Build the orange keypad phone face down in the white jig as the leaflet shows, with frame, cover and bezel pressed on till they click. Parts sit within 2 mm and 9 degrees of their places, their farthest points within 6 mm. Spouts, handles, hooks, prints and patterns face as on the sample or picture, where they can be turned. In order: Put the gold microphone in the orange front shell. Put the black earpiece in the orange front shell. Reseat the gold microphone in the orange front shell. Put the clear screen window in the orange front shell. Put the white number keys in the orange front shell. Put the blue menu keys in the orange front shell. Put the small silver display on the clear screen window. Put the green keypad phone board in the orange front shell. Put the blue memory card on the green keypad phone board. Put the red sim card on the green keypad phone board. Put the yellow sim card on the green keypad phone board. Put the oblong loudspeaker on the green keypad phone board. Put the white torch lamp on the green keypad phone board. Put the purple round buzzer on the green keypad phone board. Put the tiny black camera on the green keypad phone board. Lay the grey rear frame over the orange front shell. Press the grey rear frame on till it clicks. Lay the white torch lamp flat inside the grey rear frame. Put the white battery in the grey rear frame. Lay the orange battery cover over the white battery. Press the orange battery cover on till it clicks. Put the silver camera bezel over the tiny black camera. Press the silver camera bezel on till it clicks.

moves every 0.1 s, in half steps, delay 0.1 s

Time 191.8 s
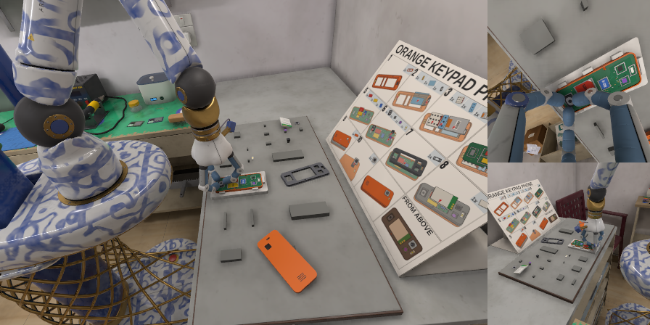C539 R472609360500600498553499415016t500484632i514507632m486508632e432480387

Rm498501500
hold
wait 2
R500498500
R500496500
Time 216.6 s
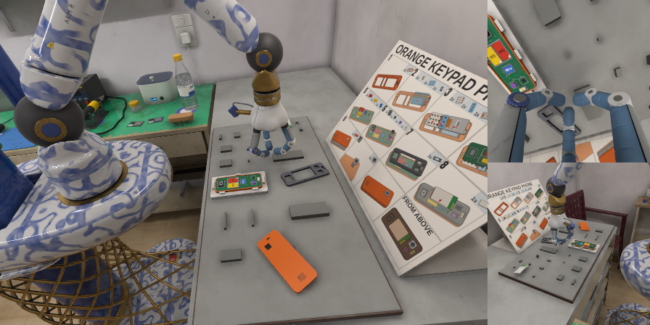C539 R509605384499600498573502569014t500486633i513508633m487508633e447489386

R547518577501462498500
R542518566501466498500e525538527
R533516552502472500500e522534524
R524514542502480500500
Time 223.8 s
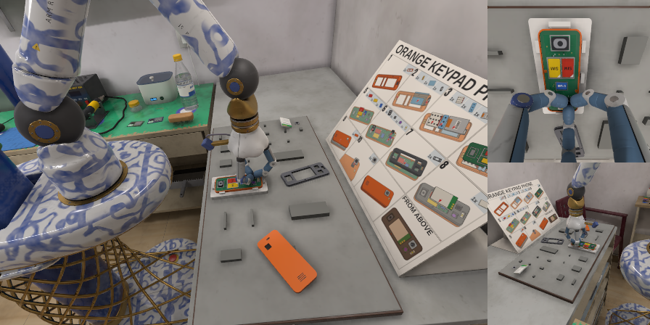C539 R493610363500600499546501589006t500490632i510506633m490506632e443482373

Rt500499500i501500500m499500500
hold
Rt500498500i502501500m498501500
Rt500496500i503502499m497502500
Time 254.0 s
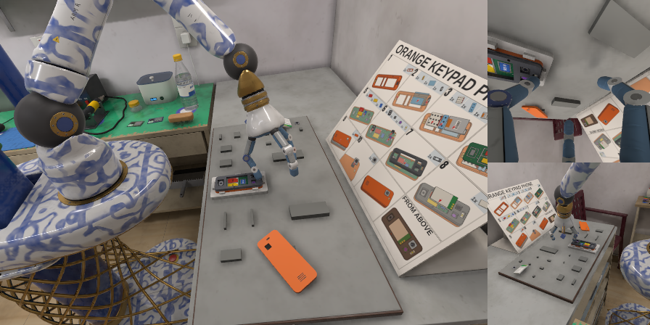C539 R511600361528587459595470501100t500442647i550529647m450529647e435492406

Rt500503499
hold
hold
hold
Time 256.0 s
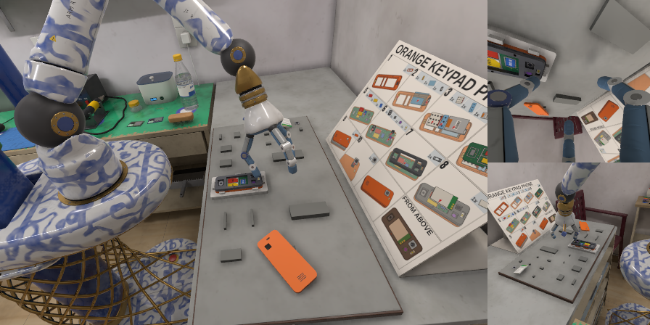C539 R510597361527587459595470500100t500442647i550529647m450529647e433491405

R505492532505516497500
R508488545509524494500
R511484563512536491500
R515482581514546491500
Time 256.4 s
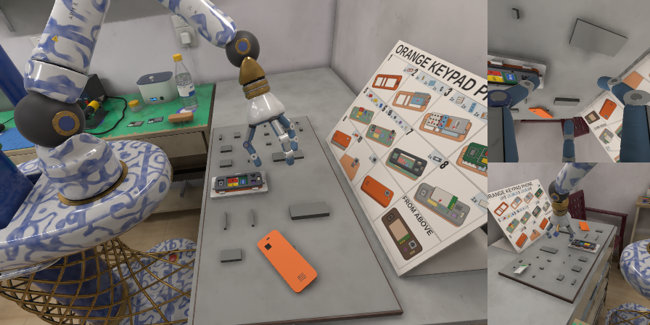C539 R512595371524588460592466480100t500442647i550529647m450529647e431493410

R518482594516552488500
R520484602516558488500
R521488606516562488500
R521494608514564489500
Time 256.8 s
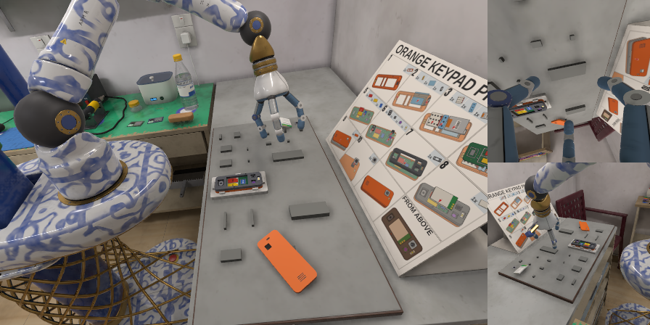C539 R516592390517591461574463445100t500442647i550529647m450529647e431500417

R521502608512562489500e523568538
R520508604511562487500
R518512596510558489500
R518514584508552492500
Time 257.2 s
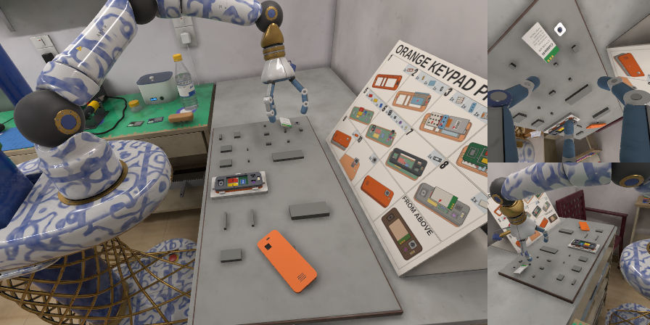C539 R520593417507593464532463413100t500442647i550529647m450529647e437517426

R518514568506542492500
R514512550505532495500
R509510531503520497500
R504510518501512498500
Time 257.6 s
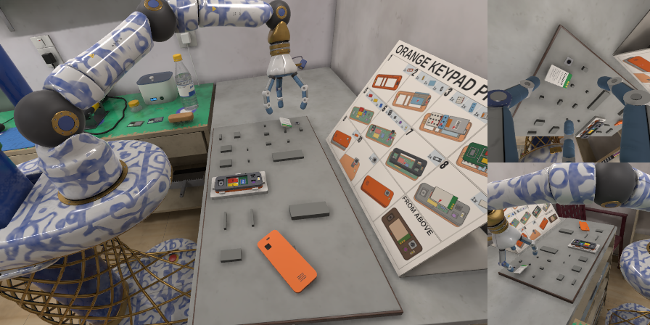C539 R523596429502594465508465407100t500442647i550529647m450529647e444526425

R502504508
hold
hold
hold
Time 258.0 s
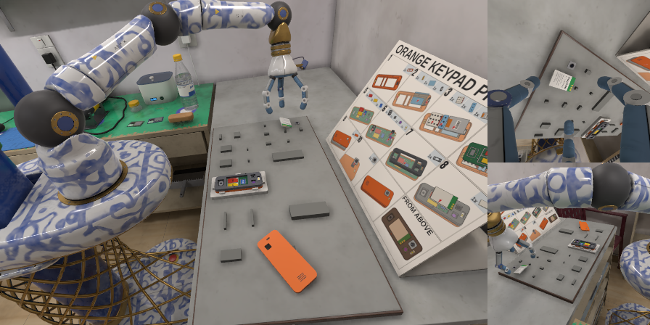C539 R523597430502594466505466406100t500442647i550529647m450529647e445527425

R500500500
Rt500499500i502501500m499501500
Rt500493501i507504501m494503501
Rt500485501i514508501m486508501
Rt500481500i518510500m482510500
Rt500483499i514508499m485508499
hold
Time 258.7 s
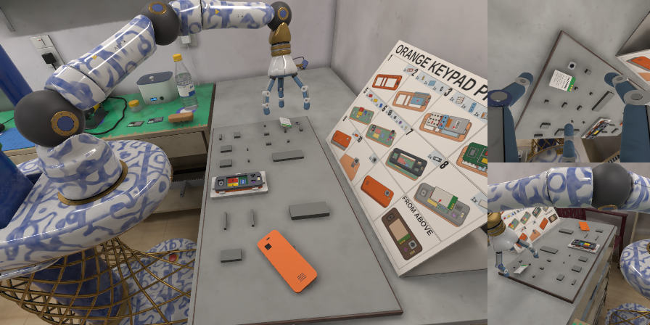C539 R523597430502594466505466406129t500428648i563537648m437536648e445527425

hold
hold
hold
Rt500507501i494496501m506497501
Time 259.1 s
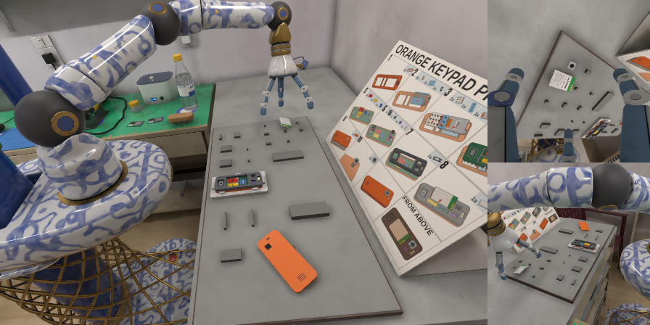C539 R523597430502594466505466406142t500417647i571541647m429541647e445527425

Rt500522506i479488506m521488506
Rt500527506i474485506m526485506
Rt500525504i475486504m525486504
Rt500516501i483490500m517490500
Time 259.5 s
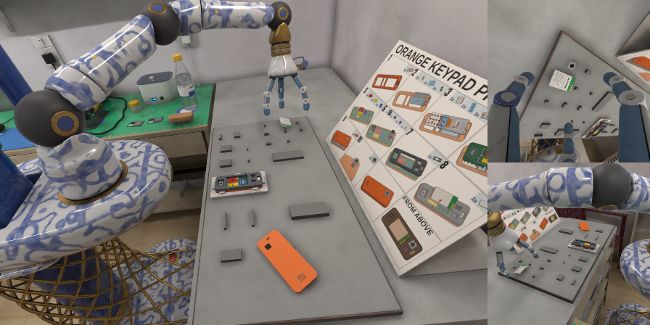C539 R523597430502594466505466406102t500441652i550529652m449529652e445527425

Rt500511499i489493498m512493498
Rt500509498i491495497m509495497
Rt500512496i492495497m508495497
Rt500513495i492496496m508496496
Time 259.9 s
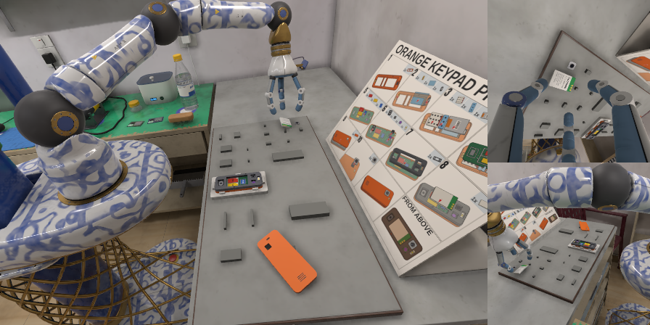C539 R523597430502594466505466406066t500457652i535520650m465520650e445527425

Ri494497497m506497497
hold
Rt500501499
Rt500491496i508504496m493504496
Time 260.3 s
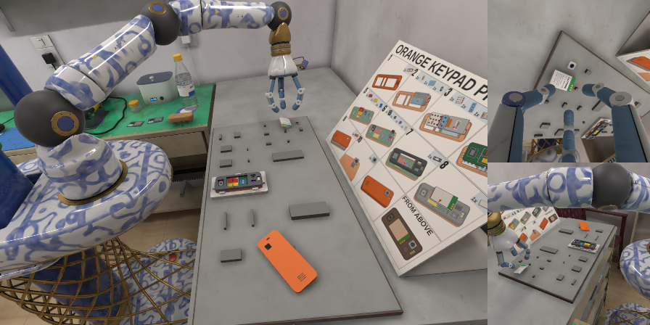C539 R523597430502594466505466406049t500468647i528516647m472516647e445527425

R500502500t500495492i503502490m497501490
R500504500t500501488i499499486m501499486
R502506500t500509491i498499497m502499497
R502510500t500514495i486492495m514492495
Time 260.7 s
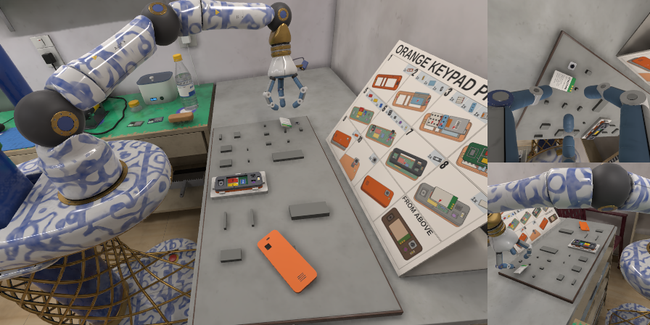C539 R523598430502594466505466406050t500467636i528516636m472516636e445528425

R500516500t500497501i498499497m502499497
R500520500t500494501i500500496m499500496
R500520500t500494498i505503498m495503498
R500520500500502500500t500501496
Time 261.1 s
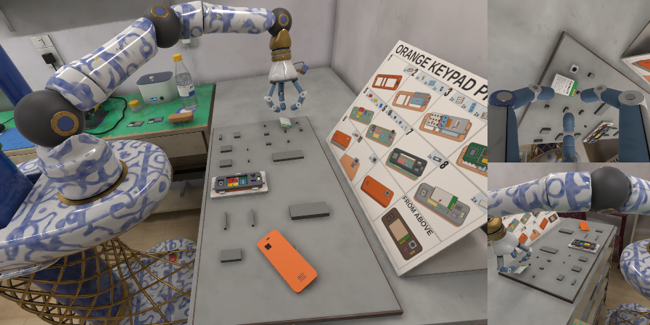C539 R523602430502594466505465406046t500467635i526515633m474515633e445530426

R500518500
R502514500501500498500
hold
R500502500500500500500
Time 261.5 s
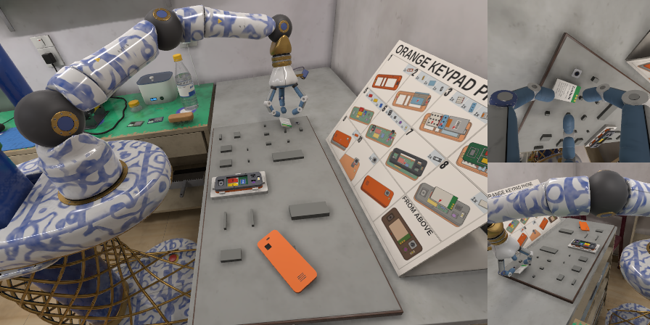C539 R523605430503594466504466406046t500469632i527516633m473515633e445531426

R500502500
hold
hold
R498502499
R500504498
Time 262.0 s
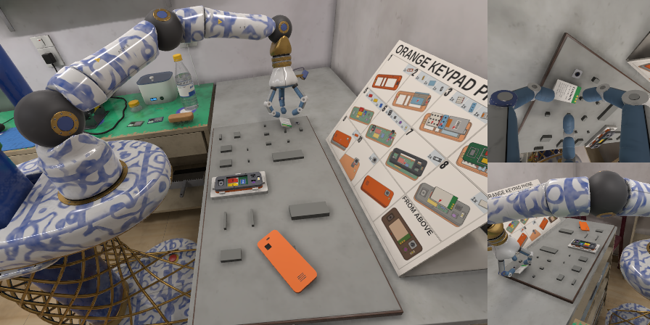C539 R523605430503594466505466406046t500469632i527516633m473515633e445531426

R500506500
R500510500
R500510500
R500510500
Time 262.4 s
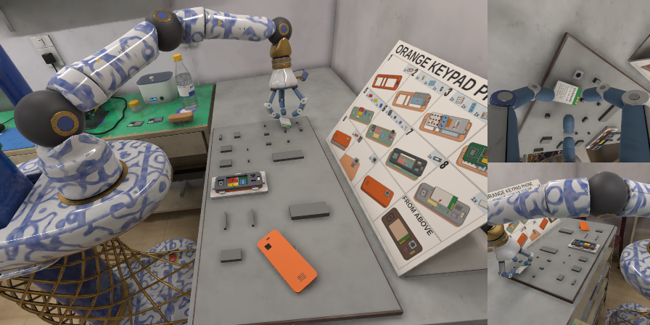C539 R523607430503594466505466406046t500469632i527516633m473515633e446532426

R500508500
R500506498
hold
hold
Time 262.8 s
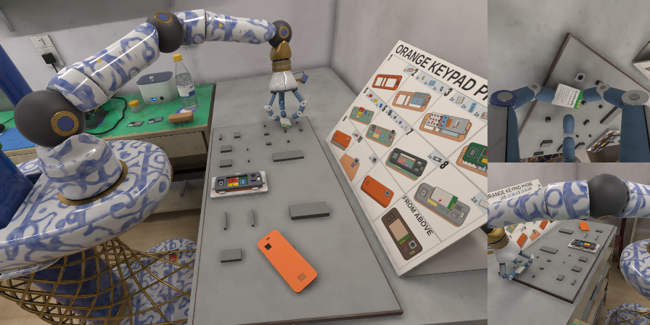C539 R523609430503594466505466406046t500469632i527516633m473515633e446533427

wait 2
R499500496
R500500492
R500498492
R500498492
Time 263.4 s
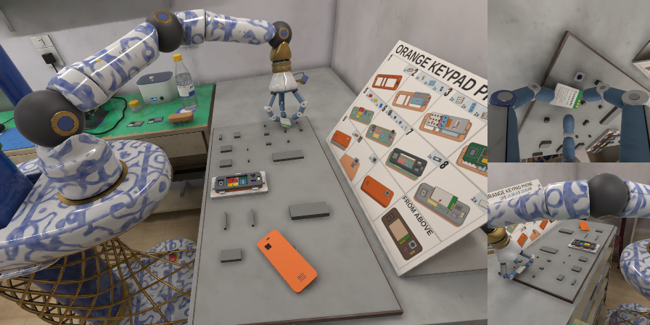C539 R523609429503594466505466406046t500469632i527516633m473515633e445532427

R500500490
R500500492
R501500494
hold
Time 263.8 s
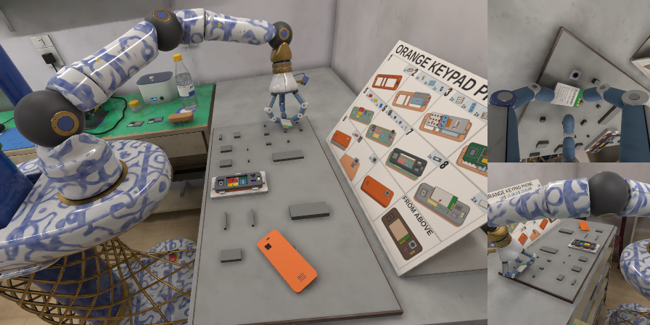C539 R523608427503594466505466406046t500469632i527516633m473515633e445531427

R500498500
R499496504
R499494506
R501490504
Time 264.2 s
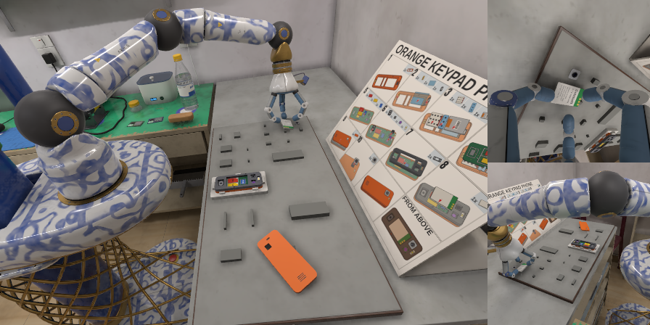C539 R523608427503594466505466406046t500469632i527516633m473515633e445531427

R500490502
R500494500
hold
R500498500
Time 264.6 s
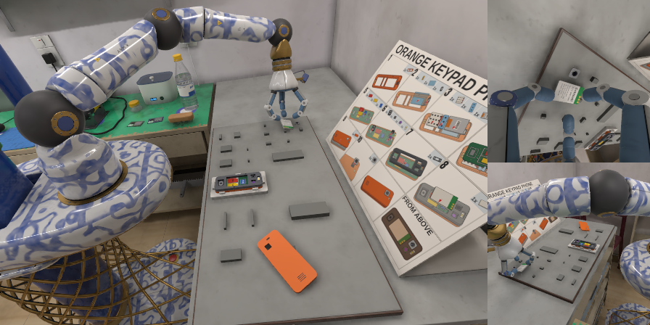C539 R523607427503594466505466406046t500469632i527516633m473515633e445531426

hold
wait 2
R500500500503500503500
R500502500508500506500
R502504500512500509500
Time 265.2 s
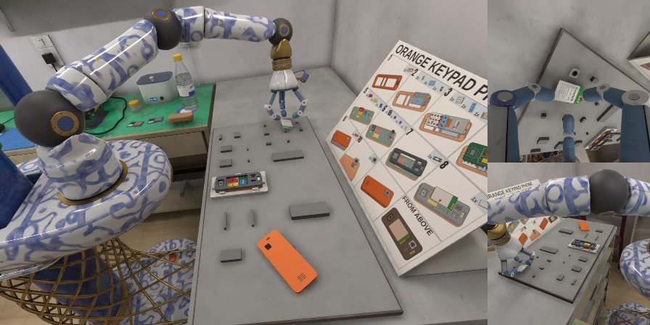C539 R523607428501594467505467406046t500469632i527516633m473515633e446530425

R503506497518500514500e530502479
R505510497526502523500
R507510496531502528500
R507508496528500524500
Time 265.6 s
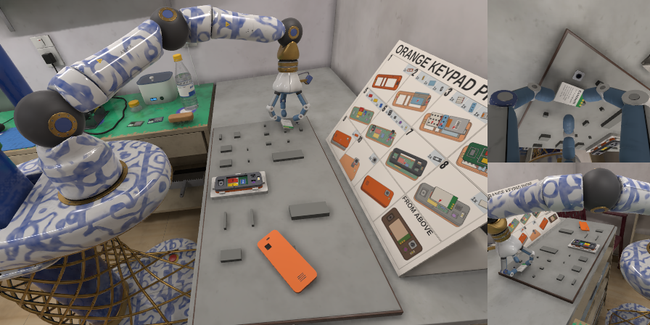C539 R524609428488598482508483402046t500469632i527516633m473515633e456531418

R503506497523500519500
R502504500515502513500
R502502500510502508500
hold
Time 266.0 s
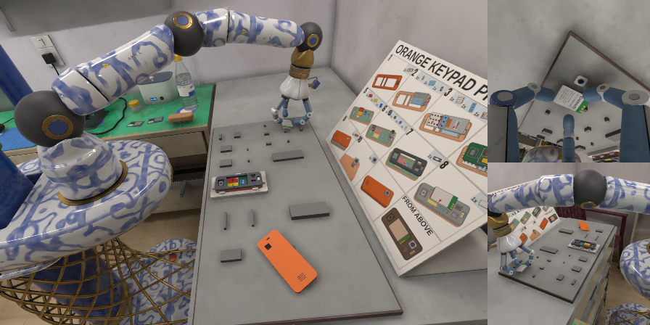C539 R524611428475597496508498400046t500469632i527516633m473515633e462533411

R500500498
hold
hold
hold
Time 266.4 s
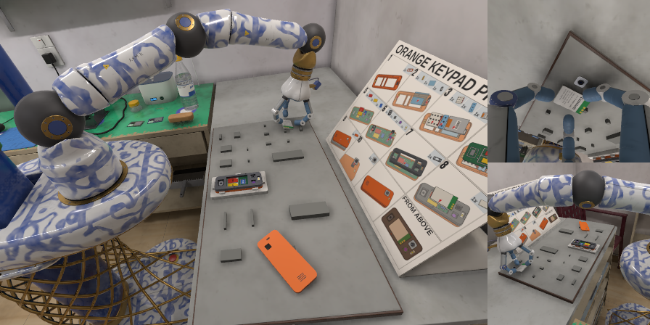C539 R524611428474597498508500400046t500469632i527516633m473515633e462533411

R500504498
R498506499
R498508500
R498506500
R500504500
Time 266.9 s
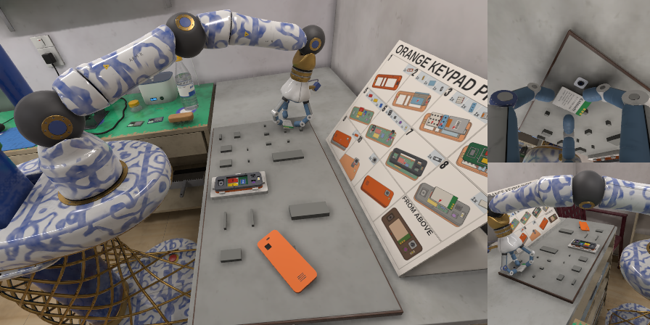C539 R524612428474597498508500400046t500469632i527516633m473515633e462533411

R500502500
hold
hold
Rt500502500i498499500m503499500
Rt500507500i496498500m505497500
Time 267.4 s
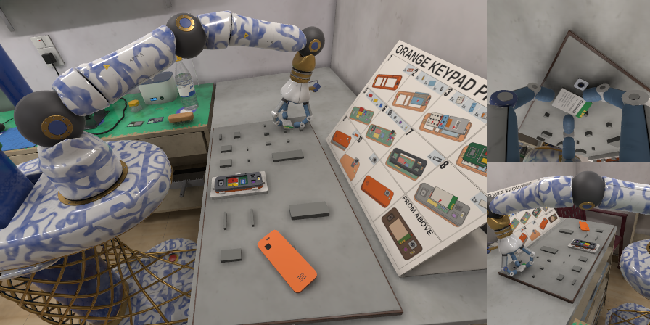C539 R524613428474597498508500400045t500469632i527515633m474515633e462534411

Rt500509500
Rt500506500i496497500m504497500
Rt500501500i496497500m504498500
Rt500499499i497498498m503499498
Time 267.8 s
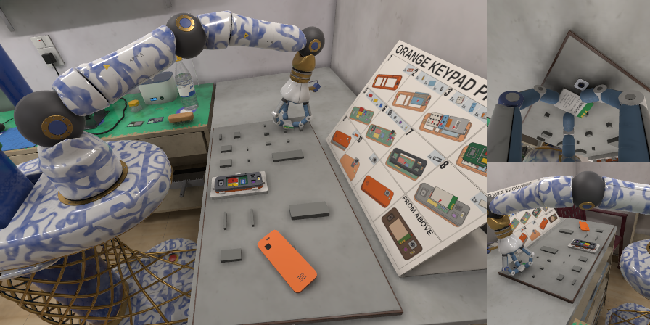C539 R524613428474597498508500400035t500476633i524513633m477513633e462534411

Rt500501499i495498497m506498497
Rm505498497
hold
Rt500501499
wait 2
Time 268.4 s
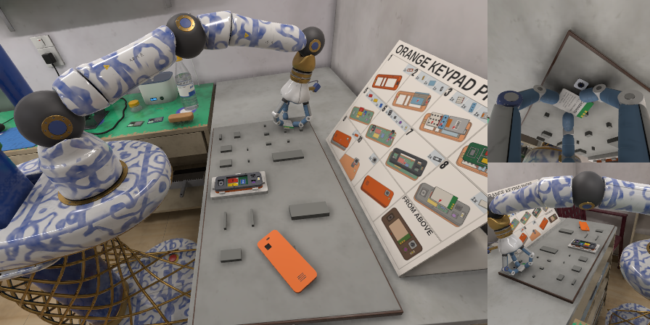C539 R524613428474597498508500400035t500476632i524512633m477512633e462534411

hold
R500498500
R500496500
hold
R500494500
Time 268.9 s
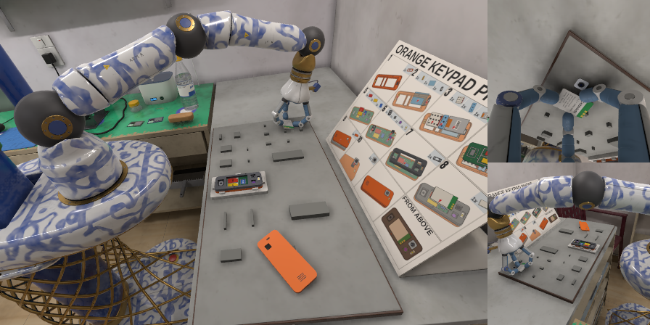C539 R524612428474597498508500400035t500476632i524512633m477512633e462533411

R500492500
R500490498
R500486498
R500482500
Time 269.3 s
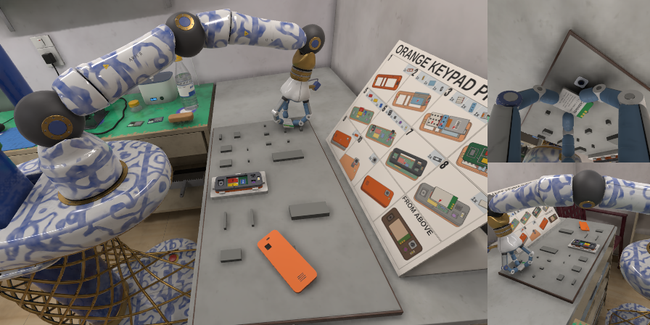C539 R524611427474597498508500400035t500476632i524512633m477512633e462532411

R498478500
R498474499500498500500
R494472493502496500500
R493472487502492500500
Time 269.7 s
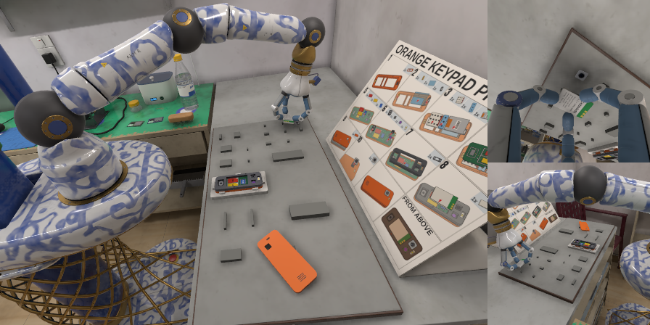C539 R523606427475597498509500400035t500476632i524512633m477512633e461528411

R486476476504484499500
R477482464505476497500
R465488448509468494500
R456494436511458493500e450434507
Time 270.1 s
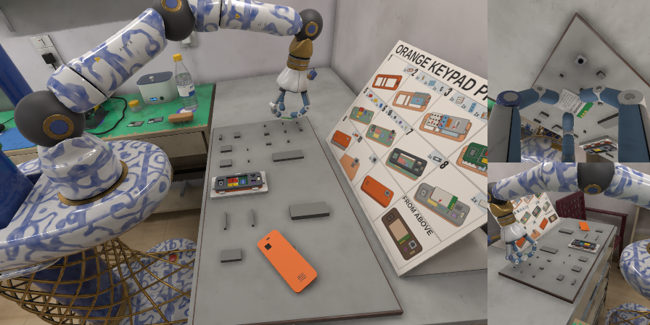C539 R519601421477597498523504403035t500476632i524512633m477512633e454517412

R449498423510450491500
R445500414510444489500m506499497
R442500409510440489500
R444500410508440490500
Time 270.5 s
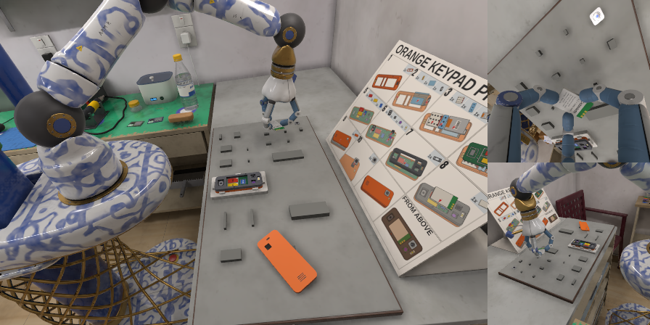C539 R508601403484599499559509419035t500476632i524512633m477512633e444501408

R444502408506440490500
R444504408506442490500
R444508410504442491500
R446512410502442491500
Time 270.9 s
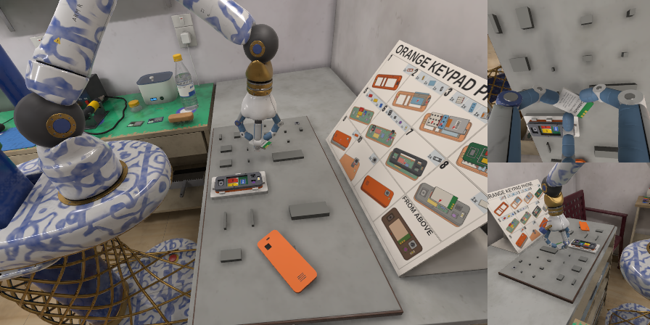C539 R495601383491600499588508454035t500476632i524512633m477512633e437487396

R451514415502446491500
R458516426502452491500
R466514442501462494500
R474512457499472496500
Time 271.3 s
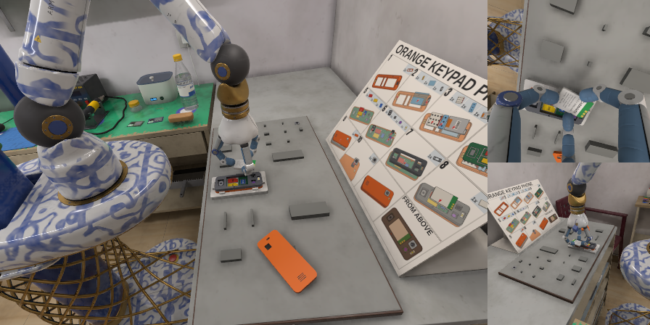C539 R486605367497600499599503488035t500476632i524512633m477512633e436482386

R483510471499482496500
R492508481500490498500
Rt500501500
R500502498498498500500
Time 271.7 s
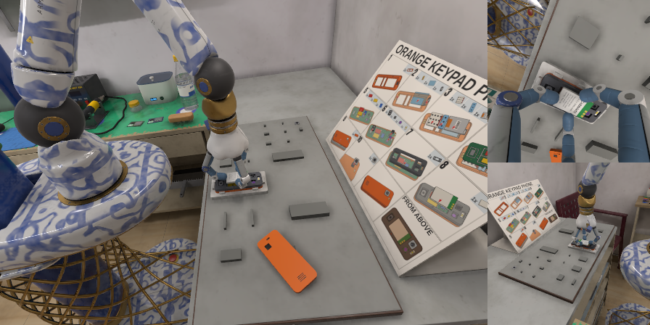C539 R481607360499600499600501504035t500476632i524512633m477512633e436480380

hold
R500500500500500500500
hold
hold
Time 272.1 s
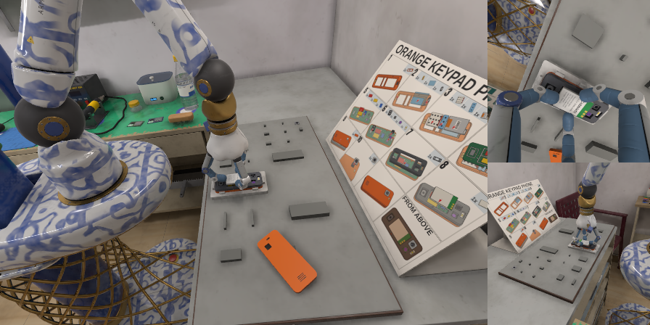C539 R481607360499600499600501504035t500476632i524512633m478512633e436480381

R500500498
R498502499500498498500
R498504499
R500504500
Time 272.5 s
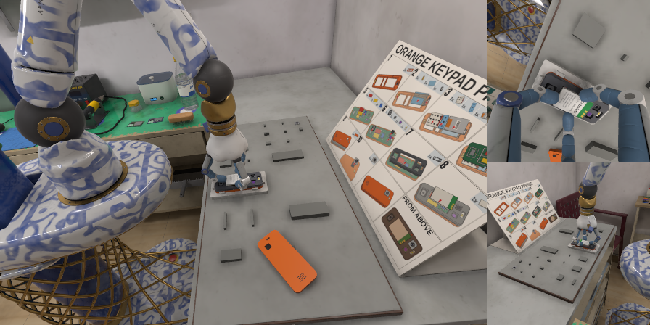C539 R481608360500600498600500505035t500476632i524512633m478512633e436480380

R500504500
hold
hold
R500500500
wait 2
Ri497499499m503499499
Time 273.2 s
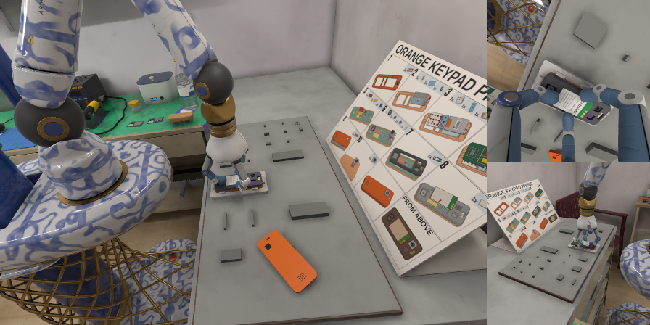C539 R481608360500600498600500505035t500476632i524512633m477512633e436480380

Rt500501500i499500500m501500500
Rt500499500i501501500m499501500
Rt500498500i502501500m498501500
Rt500497500i503502500m497502500
Rt500496500i503502500m497502500
hold
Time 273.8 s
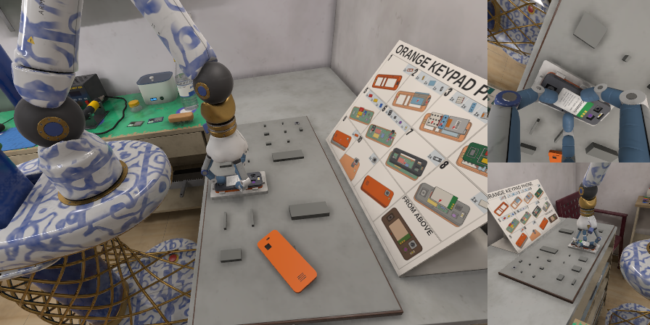C539 R481608360500600498600500505041t500473632i526514633m475513633e436480380

hold
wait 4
R500498500
R500496500
R500494500i499500500
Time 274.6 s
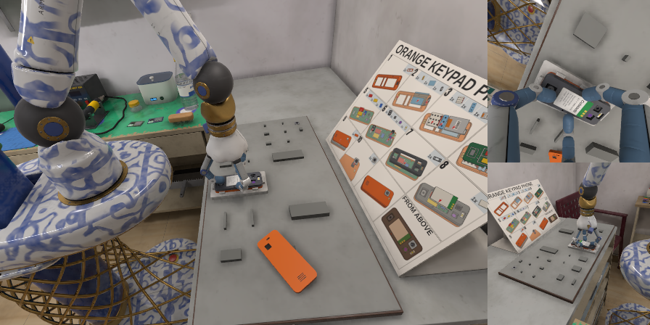C539 R481608360500600498600500505044t500471632i527514633m474514633e436480380

R500492500t500499500
R500492500
Rm500501500
R500498500
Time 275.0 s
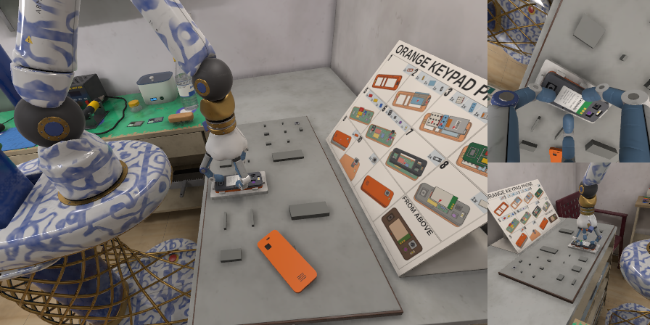C539 R481607360500600498600500505044t500470632i527514633m474514633e435479380

Rt500500501i500501500
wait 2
R502500500t500506500i495497500m505497500
Rt500512500i490494500m510494500
R506500501t500512500i490494500m510494500
